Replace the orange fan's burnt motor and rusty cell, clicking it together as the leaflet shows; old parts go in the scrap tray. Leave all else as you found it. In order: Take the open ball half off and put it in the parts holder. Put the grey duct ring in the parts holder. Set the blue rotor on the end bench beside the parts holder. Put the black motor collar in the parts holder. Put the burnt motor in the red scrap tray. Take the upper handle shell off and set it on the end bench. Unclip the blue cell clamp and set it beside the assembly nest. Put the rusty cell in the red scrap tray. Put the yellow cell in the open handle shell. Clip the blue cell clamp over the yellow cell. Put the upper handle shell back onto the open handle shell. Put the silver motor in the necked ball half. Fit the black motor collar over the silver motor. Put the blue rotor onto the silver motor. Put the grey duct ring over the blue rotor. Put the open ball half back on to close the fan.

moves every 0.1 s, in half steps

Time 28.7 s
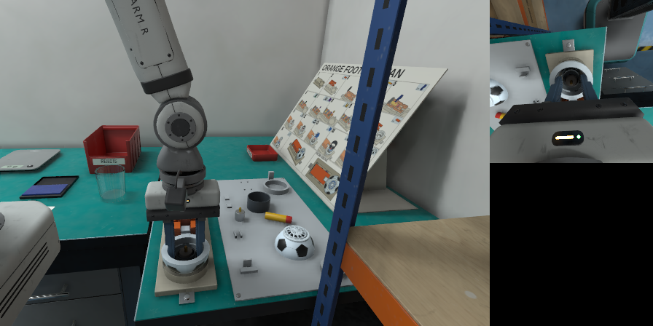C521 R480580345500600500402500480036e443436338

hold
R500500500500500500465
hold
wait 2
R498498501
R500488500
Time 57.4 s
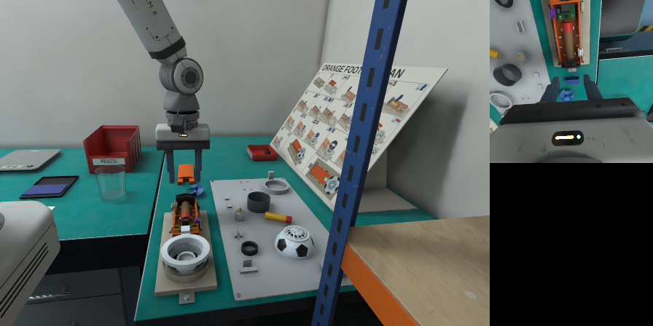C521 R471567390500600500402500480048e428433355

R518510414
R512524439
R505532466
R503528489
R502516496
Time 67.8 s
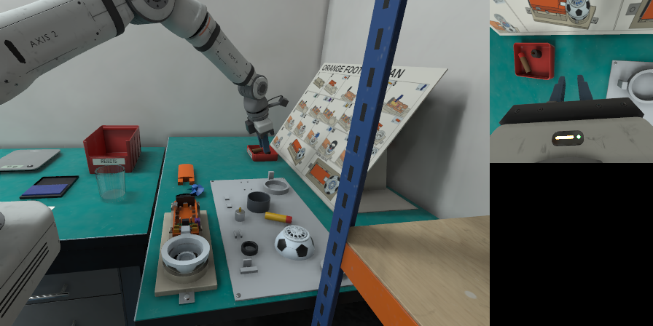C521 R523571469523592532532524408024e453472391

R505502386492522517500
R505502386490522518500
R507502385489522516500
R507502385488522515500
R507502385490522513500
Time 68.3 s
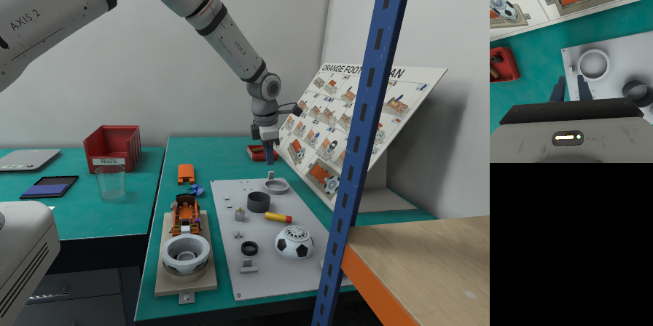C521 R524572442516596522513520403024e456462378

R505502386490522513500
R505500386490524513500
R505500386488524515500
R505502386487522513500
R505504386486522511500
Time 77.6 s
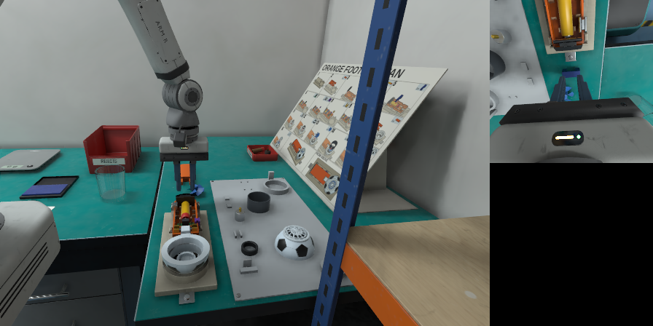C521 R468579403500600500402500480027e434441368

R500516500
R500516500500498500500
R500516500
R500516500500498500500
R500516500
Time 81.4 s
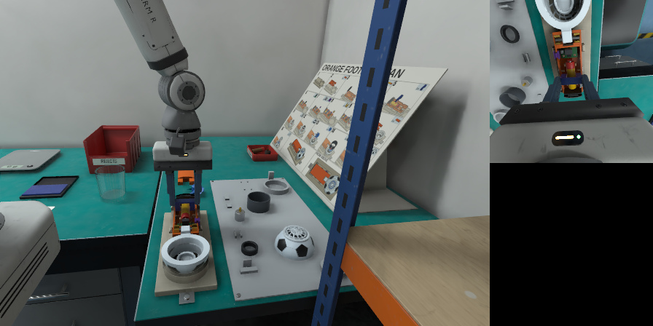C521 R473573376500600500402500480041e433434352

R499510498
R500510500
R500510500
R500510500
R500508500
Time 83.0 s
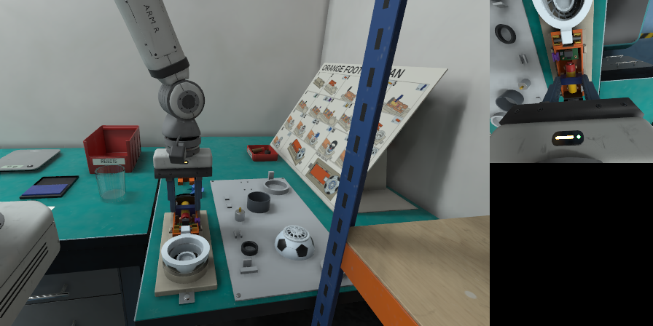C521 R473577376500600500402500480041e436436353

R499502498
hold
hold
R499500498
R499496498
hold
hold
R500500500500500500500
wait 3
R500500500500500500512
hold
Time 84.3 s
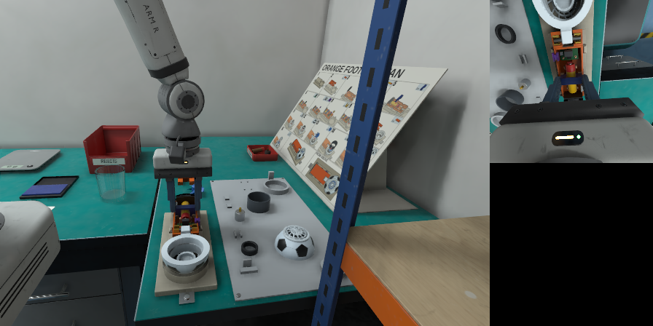C521 R473577376501600500402501480044e436436353

hold
hold
R500498500
R499480506
R497460514
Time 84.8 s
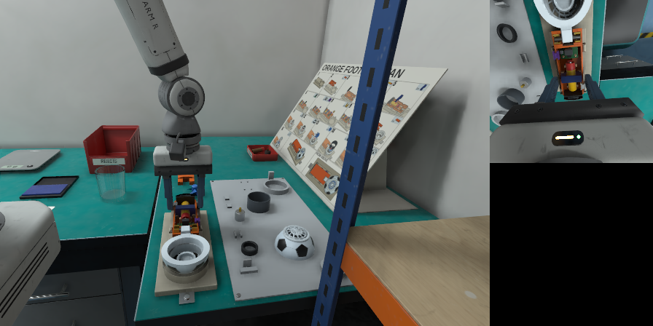C521 R473574377501600500402501480053e435435353

R491460543
R485474575498500501500
R480488601
R477496608
R477500611
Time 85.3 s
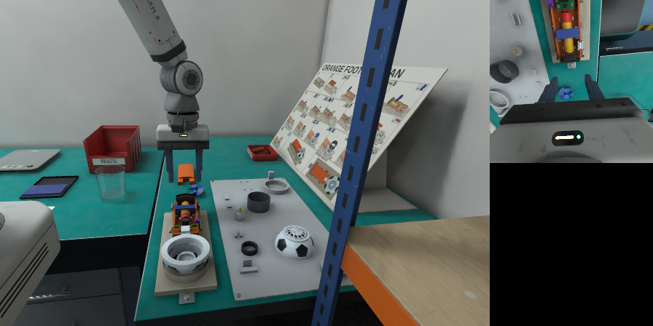C521 R469569399500600499402500480053e429435360

R478500612
R477500615
R476500613
R478502612
R479502614503500501500
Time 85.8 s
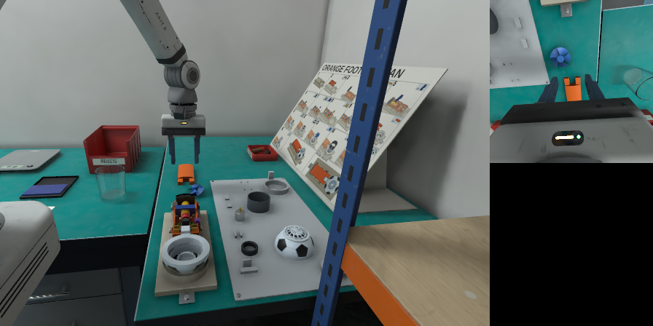C521 R463569425500600499402500480053e427441375

R479506611
R478514605
R484528580
R491538550
R496534521
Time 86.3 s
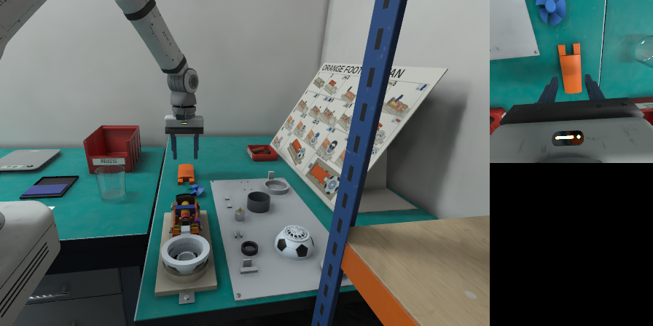C521 R459576449500600499402500480053e427451389

R499522506
hold
R500502500
R500500500
hold
R500500500500500500510
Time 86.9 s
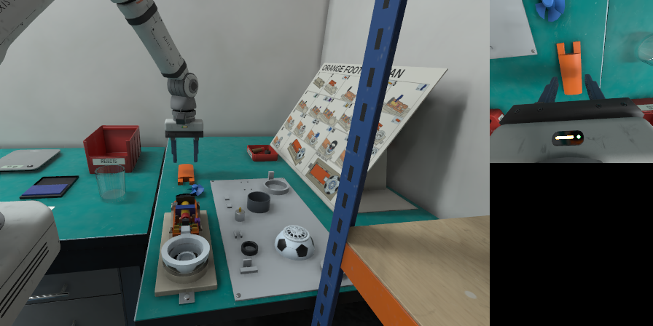C521 R458578449500600500402500480053e428453391

R500510500
R500524500
R500532500
R502534499
R499534498
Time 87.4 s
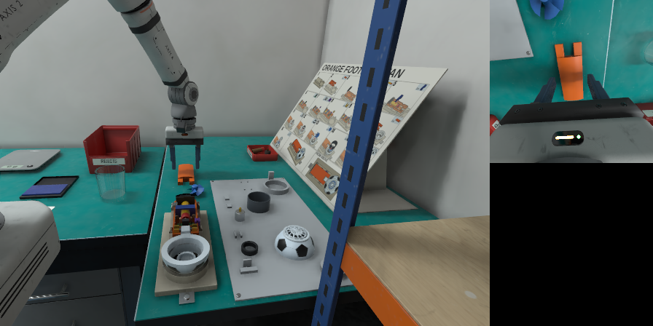C521 R459584449500600500402500480063e429456394

R499534498
R500528500
R500520500
R500510500
hold
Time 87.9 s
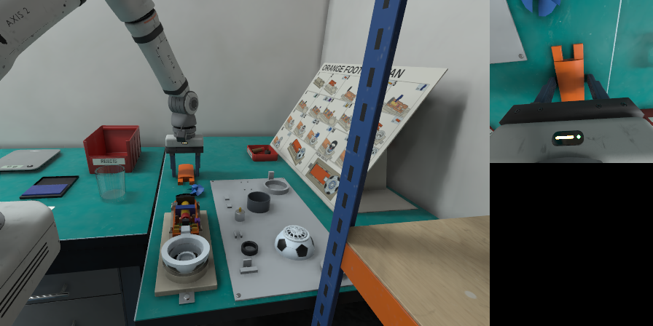C521 R458590449500600500402500480063e430460396

hold
R500500500500500500460
R500500500500500500460
R500500500500500500460
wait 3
R500498500500500500460
R500500500500500500460
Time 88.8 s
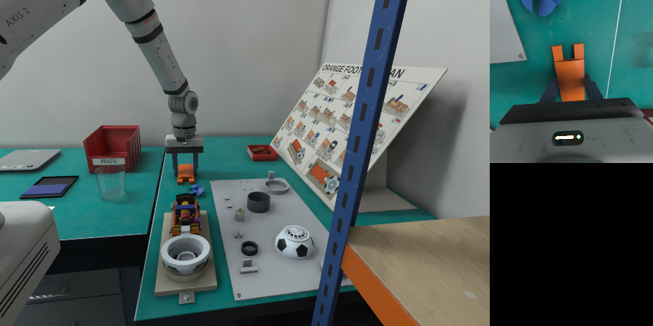C521 R458590449500600500402500480049e430460396

R500498500500500500490
R502478499500500500490
R501450497500500500490
R503424489
R504410476
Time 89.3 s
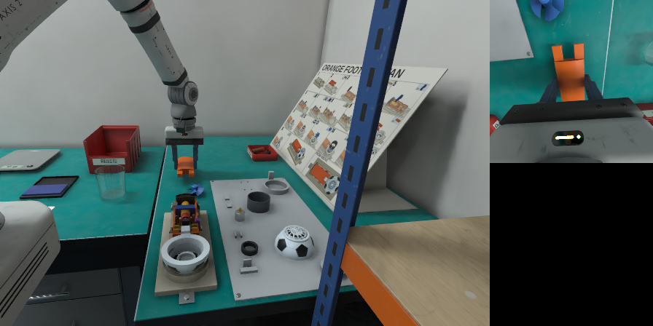C521 R459583449500600500402500480048e428454392

R509418454
R513436433
R518464411
R521486400
R521498393
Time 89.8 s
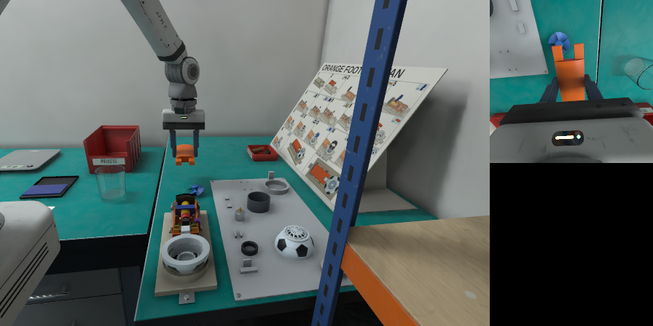C521 R462567430500600500402500480048e426442376

R521500393
R521500393
R522500395
R522500395
R521500393
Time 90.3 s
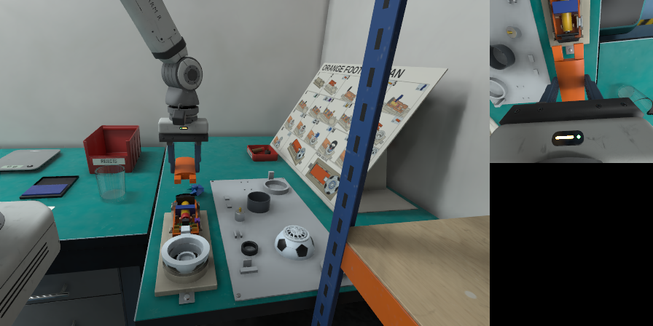C521 R468567402500600501402500480048e428435361

R521500393
R522502395
R519506401
R518510411
R512516436
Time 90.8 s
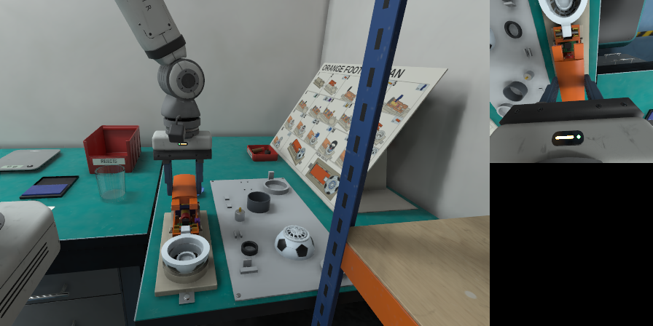C521 R473569376500600501402500480048e429432349

R509520464
R503516486
hold
hold
hold
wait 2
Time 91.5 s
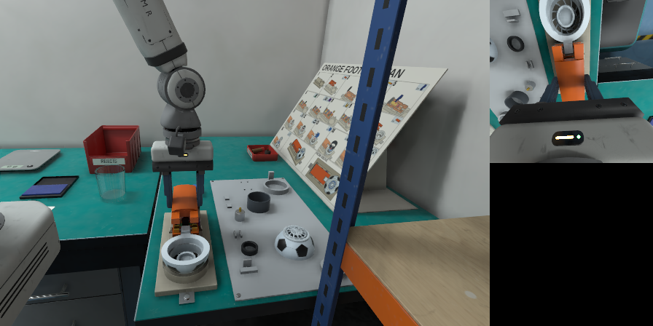C521 R474571372500600500402500480048e432433348

R500502500
R500506500
R500508500
R500508500
R500508500
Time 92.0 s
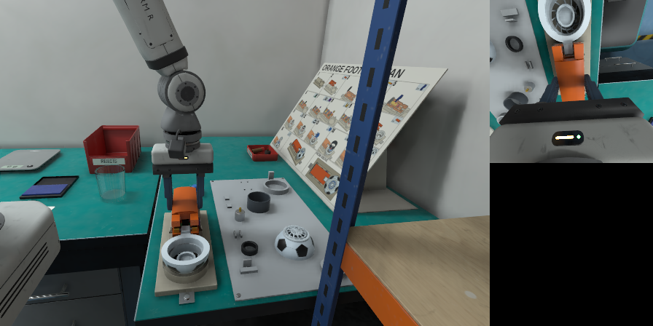C521 R474573372500600500402500480048e433434349

R500510500
R500510500
R500508500
R500508500
R500510500
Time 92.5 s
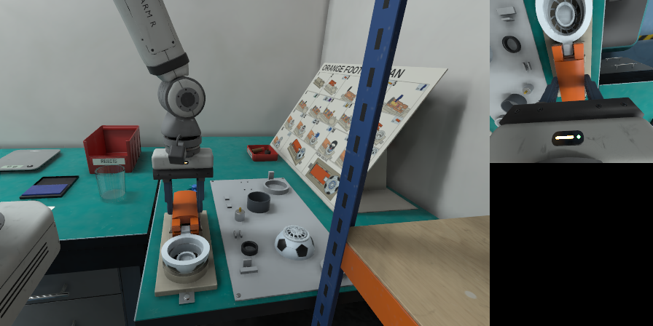C521 R474576372500600500402500480048e435435350

R500508500
hold
R500500500
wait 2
R500504500
R500510500
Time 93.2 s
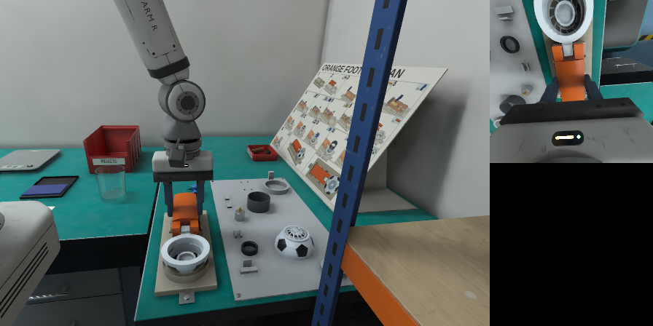C521 R474577372500600500402500480048e436436351

R500512500
R500514500
hold
hold
R500508500
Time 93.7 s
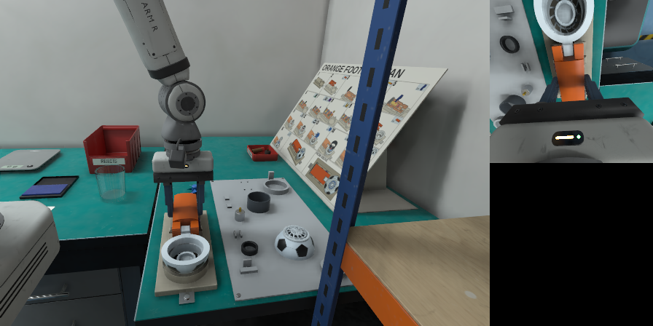C521 R474577372500600500402500480048e437436351

R500504500
R500502500
hold
hold
R500500500
R500496500
hold
hold
R500500500
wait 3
R500500500500500500510
R500500500500500500508
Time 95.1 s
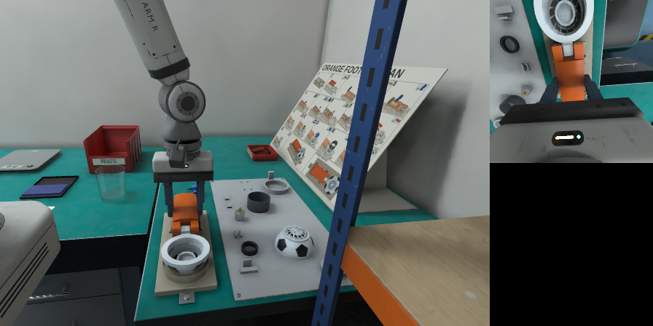C521 R474577372500600500402500480048e436436351

hold
hold
R500498500
R500478500
R504454502
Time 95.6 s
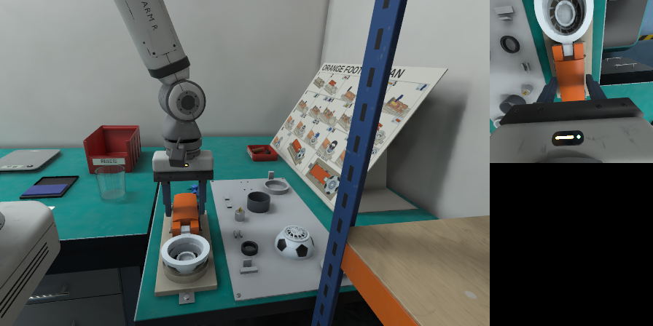C521 R474575372500600500402500480056e435435350

R526452515
R552466531
R577484544
R589494553
R592508554
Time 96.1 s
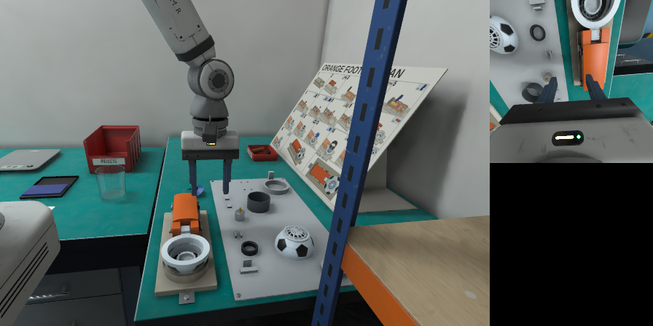C521 R489568380500600500402500480056e438436352

R589524553
R565538537
R537546522
R514538508
R504522502
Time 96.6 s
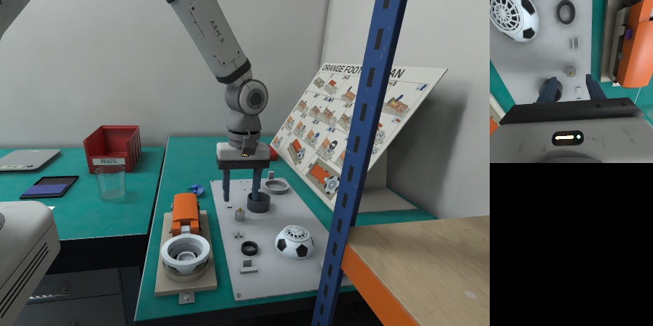C521 R503577389499600500402499480056e451447359

R500508500
hold
hold
hold
R500522500500500500478
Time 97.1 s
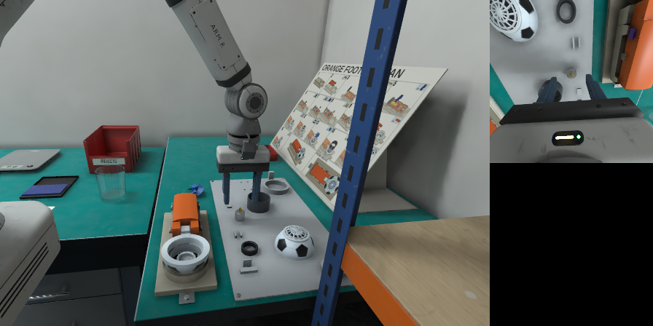C521 R503578389500600500402500480056e451447360

R499540498
R500540500
R500524500
R500512500
hold
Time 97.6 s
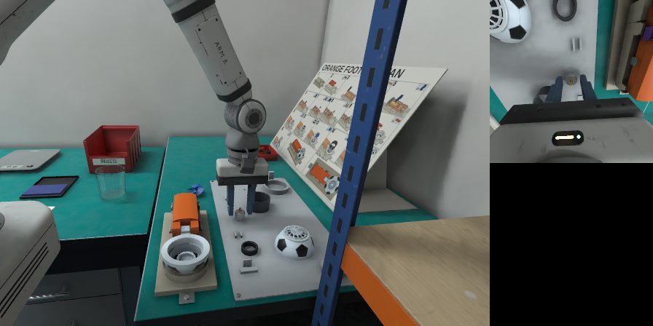C521 R503585388500600500402500480034e455451362

hold
hold
R498500501500500500466
hold
hold
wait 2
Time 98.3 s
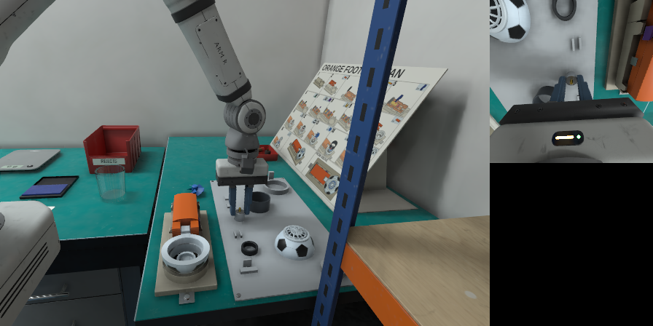C521 R503585389500600500402500480023e455451362

hold
R500484500
R502458499
R498432492
R490416480
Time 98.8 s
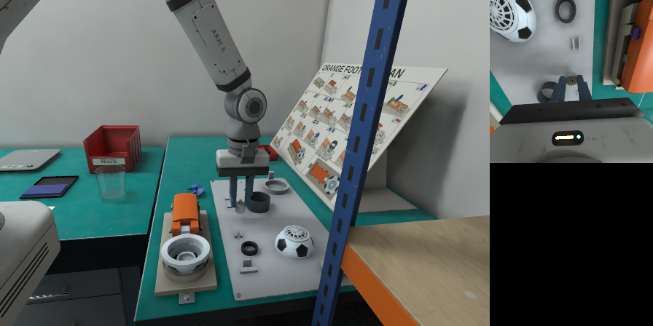C521 R503578388500600500402500480023e451447359

R478422460
R465444435
R457470418
R452488410
R449498405
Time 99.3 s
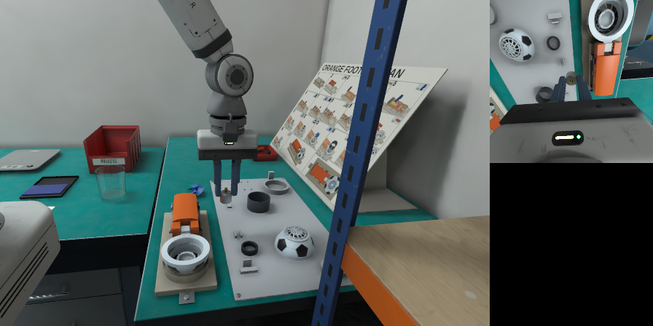C521 R495565374500600501402500480023e438436347

R449500405
R450506407
R452516410
R462530427
R476544454
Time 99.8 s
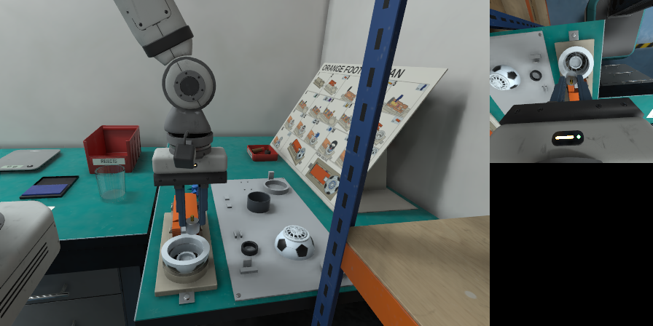C521 R481568348500600501402500480023e432431337

R489548479
R496542493
R499526498
R500512500
R500502500
